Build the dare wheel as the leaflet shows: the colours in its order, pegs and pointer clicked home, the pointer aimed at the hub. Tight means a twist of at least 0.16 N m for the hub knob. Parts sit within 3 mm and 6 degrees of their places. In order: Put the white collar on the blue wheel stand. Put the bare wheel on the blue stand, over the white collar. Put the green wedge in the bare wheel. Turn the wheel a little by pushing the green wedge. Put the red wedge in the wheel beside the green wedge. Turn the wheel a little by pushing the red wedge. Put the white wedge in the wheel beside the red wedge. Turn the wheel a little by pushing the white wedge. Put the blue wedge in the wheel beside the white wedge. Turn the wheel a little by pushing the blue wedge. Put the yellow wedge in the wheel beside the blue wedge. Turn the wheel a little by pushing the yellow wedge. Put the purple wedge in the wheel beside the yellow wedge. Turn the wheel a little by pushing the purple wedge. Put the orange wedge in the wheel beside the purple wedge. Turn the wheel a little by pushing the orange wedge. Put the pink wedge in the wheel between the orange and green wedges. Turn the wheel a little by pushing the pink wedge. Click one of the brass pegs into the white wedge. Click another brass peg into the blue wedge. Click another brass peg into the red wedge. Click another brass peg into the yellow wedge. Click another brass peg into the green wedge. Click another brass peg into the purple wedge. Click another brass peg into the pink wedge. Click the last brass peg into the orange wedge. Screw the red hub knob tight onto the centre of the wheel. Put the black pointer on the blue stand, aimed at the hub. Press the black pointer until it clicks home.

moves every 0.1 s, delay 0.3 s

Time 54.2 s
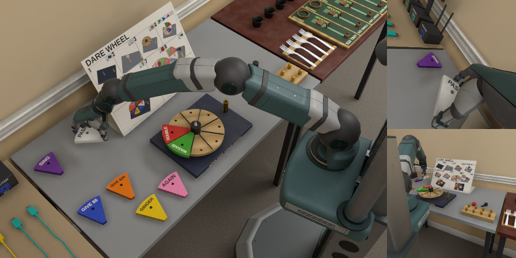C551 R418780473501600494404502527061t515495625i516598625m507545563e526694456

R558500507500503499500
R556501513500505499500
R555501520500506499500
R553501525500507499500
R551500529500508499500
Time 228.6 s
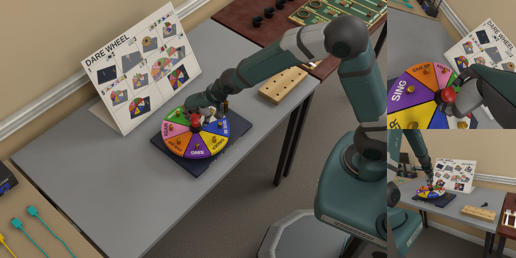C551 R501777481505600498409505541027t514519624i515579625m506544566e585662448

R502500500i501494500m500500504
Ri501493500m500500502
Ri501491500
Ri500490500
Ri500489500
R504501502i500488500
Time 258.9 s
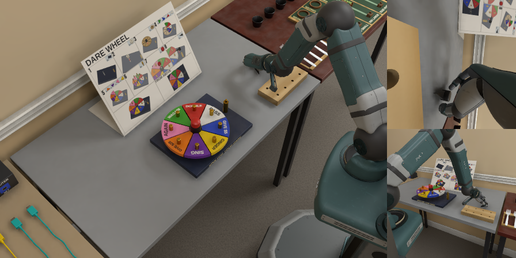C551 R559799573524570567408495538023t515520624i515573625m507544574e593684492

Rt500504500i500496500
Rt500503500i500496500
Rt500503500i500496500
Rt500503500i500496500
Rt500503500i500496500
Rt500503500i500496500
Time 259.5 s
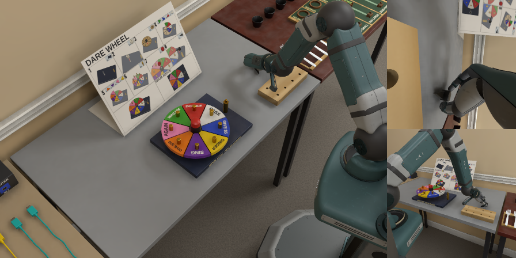C551 R559799573524570567408495538016t515525624i516568625m507544574e593684492

Rt500504500i500496500
Rt500499500i499500500
Rt500504499i500496499
Rt500509498i501491497m500500497
R499499499t501513497i502488496
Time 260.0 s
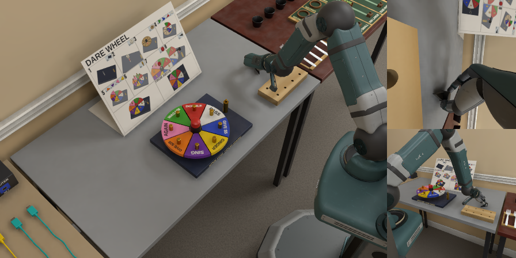C551 R559799573524570567408495538010t515528624i516564626m507544574e593684492

R497493495500499500500m500500497
R493486487500498500500t501512497i502488497m500500497
R486483471500495500500m500500497
R479482457500492500500m500500497
R475482450500491500500t501513496m500500497
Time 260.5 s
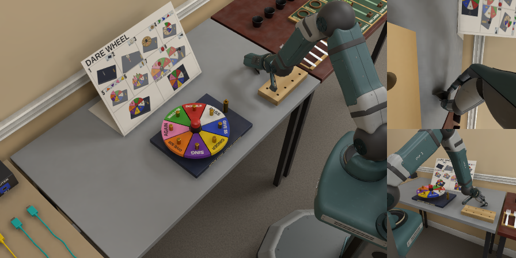C551 R558797571523570567407495537009t515529624i515562625m507544571e593681489

R474482447500490500500
R473482446500489500500m500500497
R472482446499488500500
R472482446499488500500t501512497m500500497
R473482446500487500500
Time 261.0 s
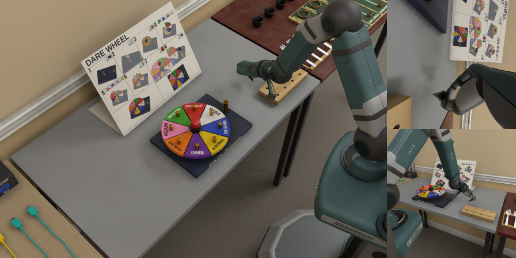C551 R546787547512570571403494522008t515530624i516562625m507544566e591669473

R473483446500487500500
R474485450499488500500
R481493462499491500500
R487501475500494500500
R492503488500497500500
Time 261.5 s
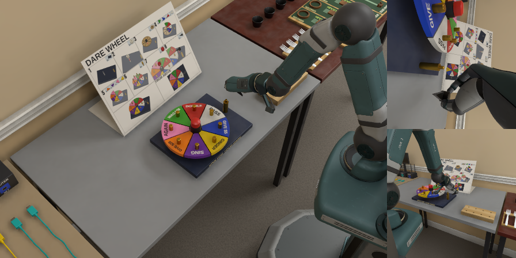C551 R531778519496570571400495499008t515530624i516562625m507544563e593661456

hold
R499500498
hold
R499500500500500500500
hold
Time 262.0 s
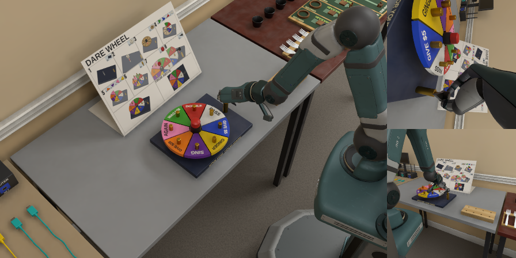C551 R526777510490570571401495491008t515530624i516562625m507544563e592660454

R500501500
R499504499
R498505499
R499504499
R500503499
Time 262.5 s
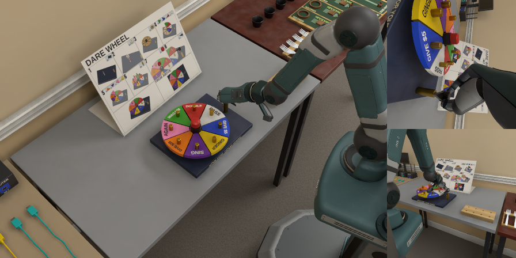C551 R526778510490570571401495491008t515530624i516562625m507544563e591661455

R500503500
R500504500500500499500
hold
Rt505512497i502488496m500501500
hold
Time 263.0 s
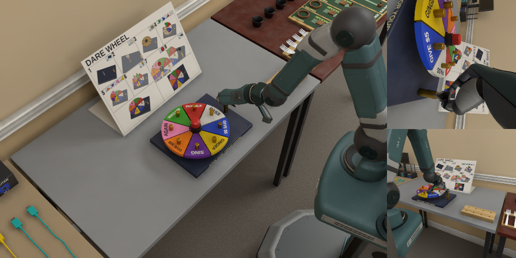C551 R525779510490570571401494491008t513530624i515562625m507544563e590662455

hold
Rt505517495i503482494
R500502500t505519494i503481493
R501501500t505520493i503479492
R501500499
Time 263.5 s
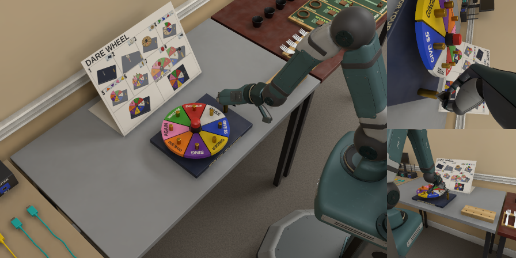C551 R525779509490570571401495491009t513530624i515562625m507545563e590662455

hold
R499499499t504520494
R499500500500500500500
R499500500
R499499501
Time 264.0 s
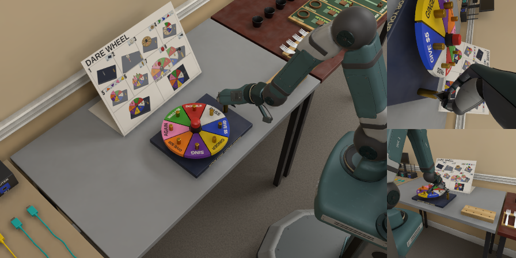C551 R526779509490570571401495491008t515531624i515562625m507545563e590661455

R498499502
R499499502
R502498501
hold
R501500500
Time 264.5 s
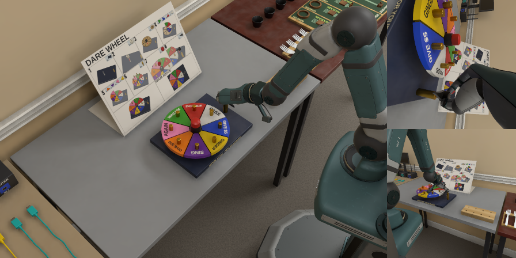C551 R525778510490570570401495491008t517530624i515562625m507545563e590661455

R500501500
R500502500
hold
R500501500
R500501500
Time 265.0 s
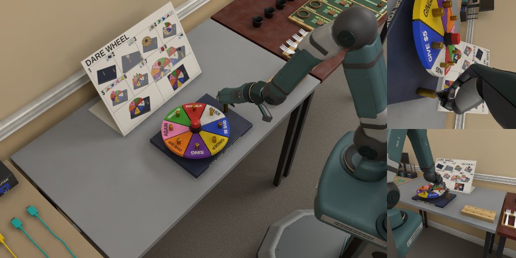C551 R525778510490570571401495491008t517530624i515562625m507545563e591661455

R500502500t501520493
hold
hold
R500500500
R501499500
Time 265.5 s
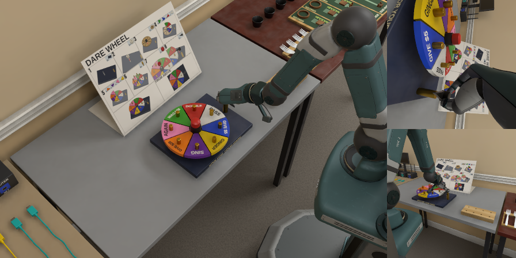C551 R525779510490570571401495491008t516530624i515562625m507545563e590661455

hold
R501498499
R501498498
hold
R500501500
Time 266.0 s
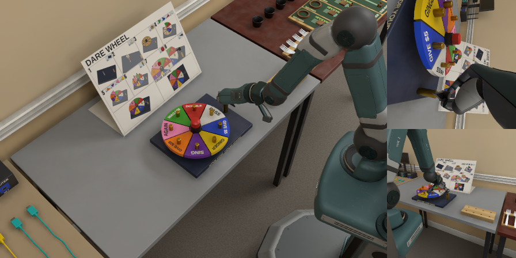C551 R526779510490570571401495491008t516530624i515562625m507545563e591661455

hold
R500501500
R500501500
hold
R500501500
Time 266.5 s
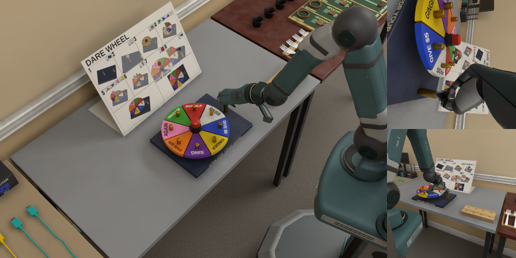C551 R526779509490570571401495491008t516530624i515562625m507545563e591661455

R500502500
hold
hold
hold
R500502500
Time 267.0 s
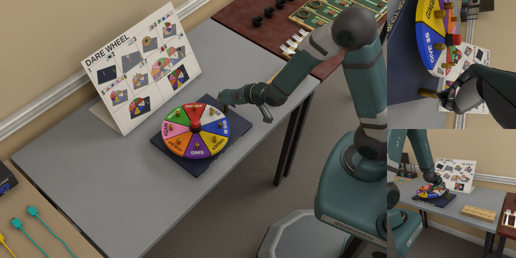C551 R526779509490570571401495491008t515530624i515562625m507545563e590661455

R500503500
hold
R499501500
hold
R499501500
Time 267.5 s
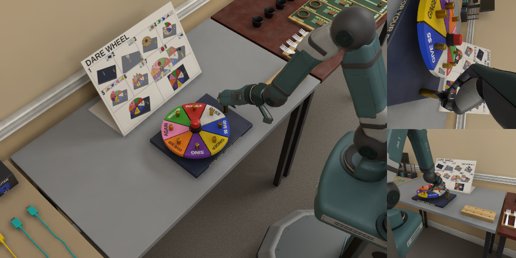C551 R526780509490570571401495491008t515530624i515562625m507545563e590662455

R500501500
R500501500
R500502500
hold
R500501500
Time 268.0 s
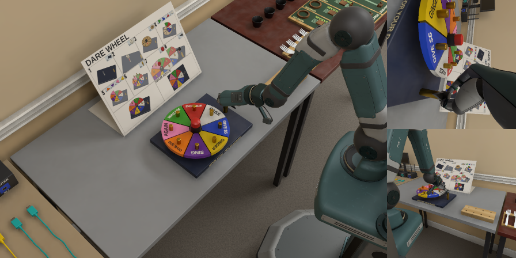C551 R526780509490570571401495491008t515530624i515562625m507545563e589662456

R500501500
R499502500t501520493
R499502500
hold
R500501500
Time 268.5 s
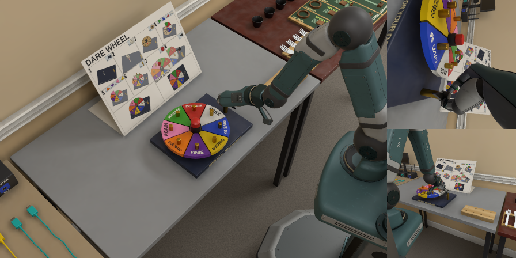C551 R526781509490570571401495491008t515530624i515562625m507545563e588662456

R500502500
R500502500499500500500
R500502500
hold
hold
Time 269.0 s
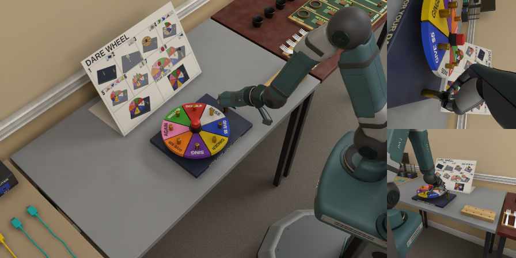C551 R526782509490570571401495491008t514530624i515562625m507545563e588663457

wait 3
R500500500500500500500
hold
Rt504521493
hold
hold
Rt502515496i502486496
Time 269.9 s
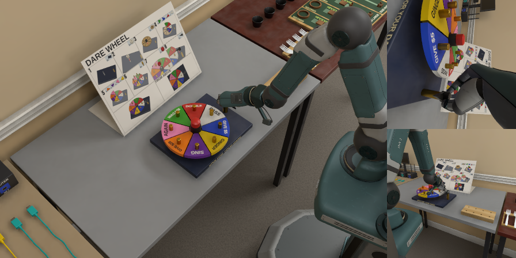C551 R526782509490570570401495491008t514530624i515562625m507545563e588663456

R500500500t501504499i501496499
R500499500t500499500i500501500
R500498500t500497500i500503500
R500494500t500495500i500505500
R500490500t501490500i500511500m500501504
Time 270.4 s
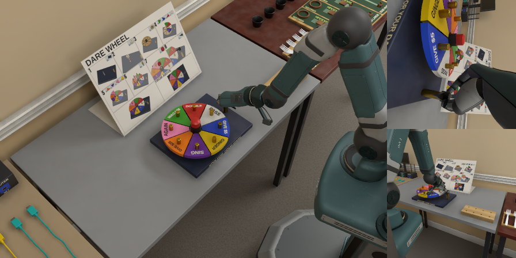C551 R526782509490570570401495491009t514530624i515562626m507545563e588663456

R500489500t501493500i500509500m500499506
R500490500i500505500m499500506
R500493501m499500506
Rm500499505
Rm500499504
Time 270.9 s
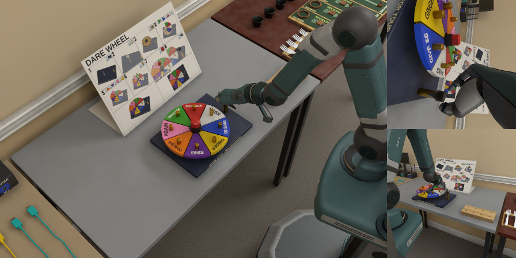C551 R526778509490570570401495491024t515520624i515573626m507545567e592660454

hold
Rt501501500
Rt515505501i500511500m500500505
Rt540527493i500533495m498510532
Rt551547477i506553484m497553551
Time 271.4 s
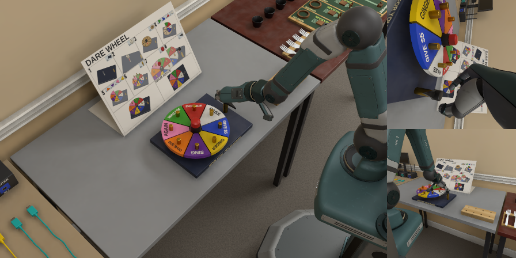C551 R526776509490570570401495491024t515520624i515574626m506544574e593660453

Rt536562461i508555473m498597529
Rt502562455i509536477m500597494
Ri507516487m502559476
Rt489516488i504504496m501513491
Rt498499502i498490510m500493506
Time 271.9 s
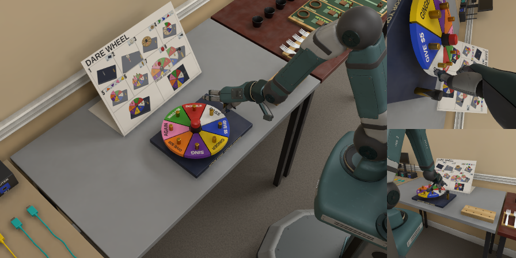C551 R526776509490570570401495491035t572584588i523638603m503632619e593660453

Rt497486510i491462526m499456520
Rt488472513i490429527m500413501
Rt475461507i495421514m502409464
Rt467458496i499447502m503445452
Rt475468493i502474496m502482465
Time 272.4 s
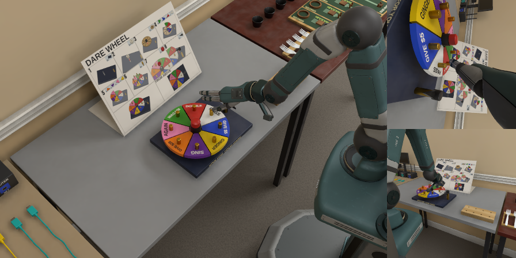C551 R526776509490570570401495491011t558594583i520619618m504620623e593660453

Rt487484495i500494499
Rt495495498i500498499m500499495
R500500500499501501500t497497498i500496499m500500498
R502500500495504503500
R504499499491508506500
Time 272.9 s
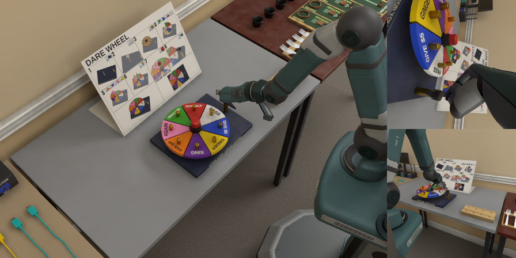C551 R526776509490570570401495491000t524547582i517552626m506543576e593660453

R506499499488511509500
R507499499485514511500
R508499500484515511500
R508499500484515511500
R508500499484515512500
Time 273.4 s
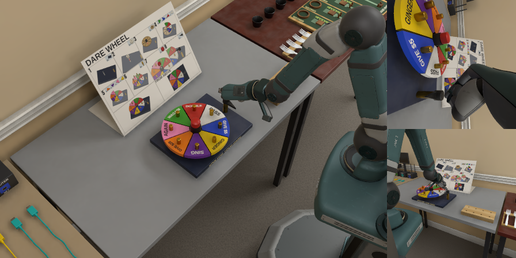C551 R528776508491581558402482510000t521544580i517548625m506544574e595659453

R509500499485515512500
R509500500485515512500
R509501500485515512500
R508505500485515511500
R508510500487513510500
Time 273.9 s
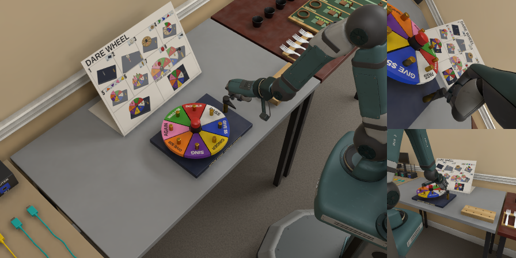C551 R532777507484592535416469544000t521544580i517548624m506544574e598658452

R505515500493508506500
R502516499
R497511496499499500500
R492504492500497500500
R490501491500497500500
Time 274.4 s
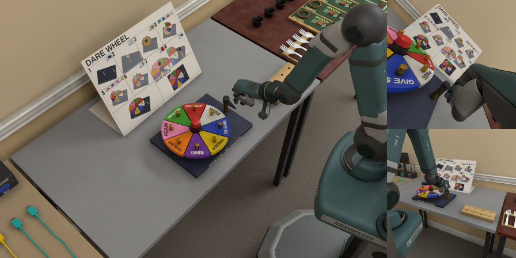C551 R535783506476595522430468564000t521544580i517548624m506544574e594660457

R489500492500497500500
R488500494500497500500
R488500496500497500500
R488500498500498500500
R488500499500498500500
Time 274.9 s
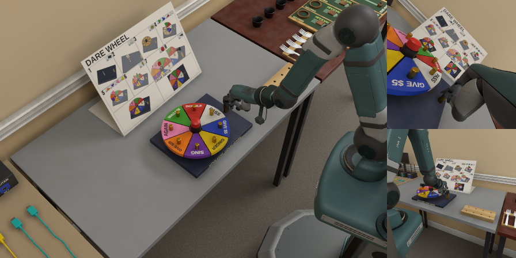C551 R530784502475595521427468560000t521544580i517548624m506544574e592661456

R489500500
R491499502
R494500502500499500500
R496500501
R497500501
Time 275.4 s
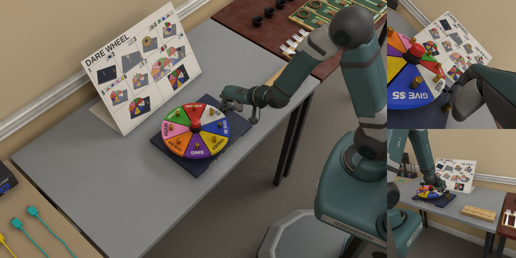C551 R524784502475595520425468558000t521544580i517548624m506544574e589662457

hold
R499499500
R500498500
R501495499
R502492498
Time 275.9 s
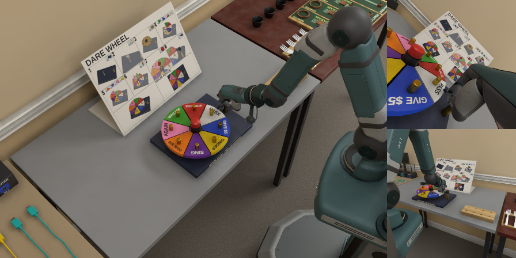C551 R523784503475595520425468557000t521544580i517548624m506544574e589663457

R503488501
R503485505500501500500
R505488512500503501500
R507493518500505500500
R507497519500504500500
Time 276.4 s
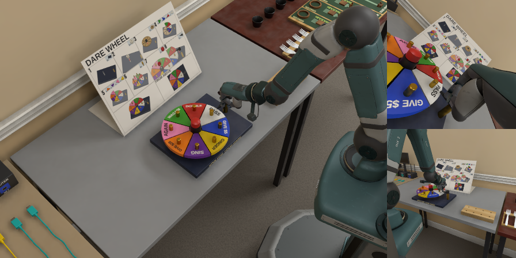C551 R524778503475595520425468558000t521544580i517548624m506544574e593660454

R506499515500504500500
R504499508
hold
R501500501
hold
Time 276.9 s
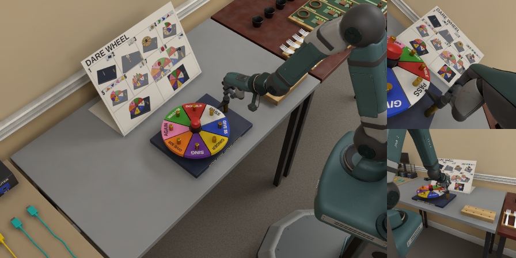C551 R527777511476595521429468563000t521544580i517548624m506544574e595660455

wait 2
R500503500
R500505500
R500506500
R500506500
R501507500
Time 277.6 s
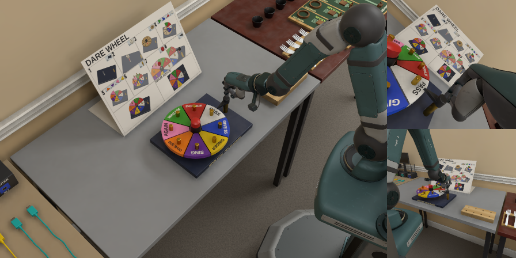C551 R527778511476595522429467563000t521544580i517548624m506544574e594660456

R502509500
R503514499
R504518499
R503520500
R503521501
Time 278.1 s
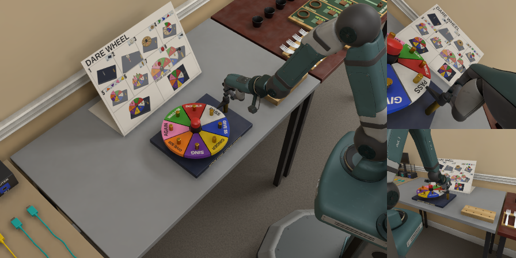C551 R527779511474594523430466563000t521544580i517549625m506544574e592661457

R502521501
R502520501
R500514502i501497499
R499507503i501496499
R498503502i501495498
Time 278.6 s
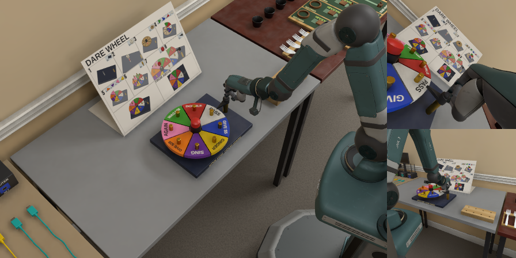C551 R527779510473593524431464562000t521544580i517551625m506544574e592661458

R499499501
R499496501i500496499
R500494501i501496499
Ri500499500
Ri500502501
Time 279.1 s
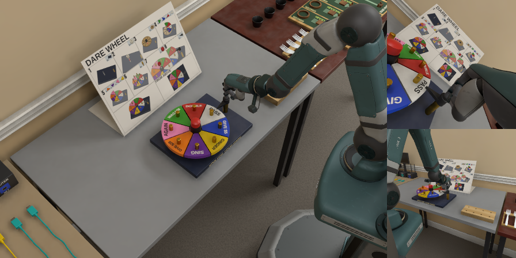C551 R527778511476595522430467563000t521544580i518546624m506544574e594661456

R500500500i499503501
hold
R500499500
R500497500
R500493500
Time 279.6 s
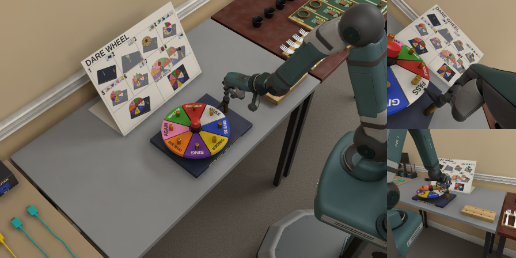C551 R527777511476595522429468563000t521544580i517547624m506544574e595660456

R502489502499501499500
R506485504498502498500
R513478510496504496500
R521471515494506493500
R527466519492507491500
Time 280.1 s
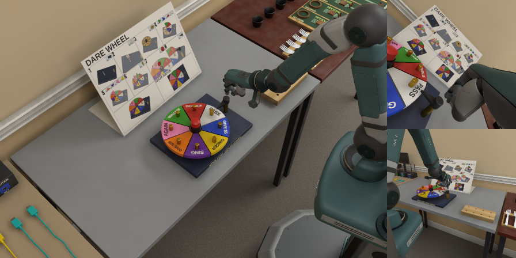C551 R528773512477595520430470564000t521544580i517548624m506544574e599658452

R529464521490508490500
R528466521490508491500
R526469520491508492500
R520477516493506494500
R514486511496504496500
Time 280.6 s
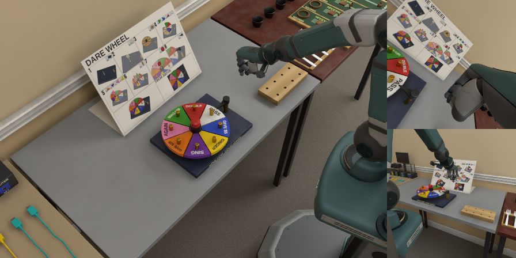C551 R542755521494600507436490576000t521544580i517548625m506544574e612653443

R507493506
hold
R501500501
hold
hold
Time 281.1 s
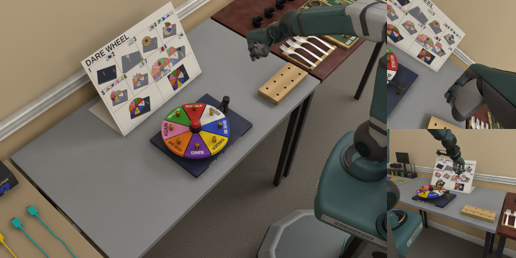C551 R548748525500600500441500581000t521544580i517548625m506544574e614653441

hold
Rt500500502i500503501
Rt499498517i499517504m499501511
Rt497481538i500538504m499509532
Rt495454541i502544501m498537547
Rt496450525i502538496m499559537
Rt497461505i502524495m499552517
Ri503513497m500528502
